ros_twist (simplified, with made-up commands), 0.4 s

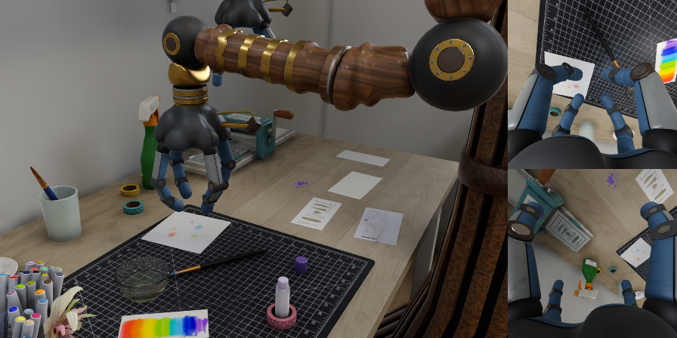R 521 -7 1037, 0 0 -100, 0 100 0, 195, tips 0 -110 179, 109 0 179, 0 109 179, -109 0 179. L 398 350 873, -1 -1 -100, -92 38 0, 55, tips 0 37 179, 37 0 179, 0 -37 179, -37 0 179. Camera -100 965 1251, 48 -79 -38, -85 -52 1

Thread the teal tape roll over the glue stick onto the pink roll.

right_twist: {linear: {x: 0.000, y: 0.000, z: 0.000}, angular: {x: 0.00, y: 0.00, z: 0.00}}
right_gripper: {position: 0.195}
right_thumb: {thumb_x: 0.000, thumb_y: 0.000, thumb_z: 0.000}
right_index: {index_x: 0.000, index_y: 0.000, index_z: 0.000}
right_middle: {middle_x: 0.000, middle_y: 0.000, middle_z: 0.000}
right_ring: {ring_x: 0.000, ring_y: 0.000, ring_z: 0.000}
left_twist: {linear: {x: 0.222, y: -0.064, z: -0.018}, angular: {x: 0.01, y: 0.01, z: 0.35}}
left_gripper: {position: 0.055}
left_thumb: {thumb_x: 0.000, thumb_y: 0.000, thumb_z: 0.000}
left_index: {index_x: 0.000, index_y: 0.000, index_z: 0.000}
left_middle: {middle_x: 0.000, middle_y: 0.000, middle_z: 0.000}
left_ring: {ring_x: 0.000, ring_y: 0.000, ring_z: 0.000}
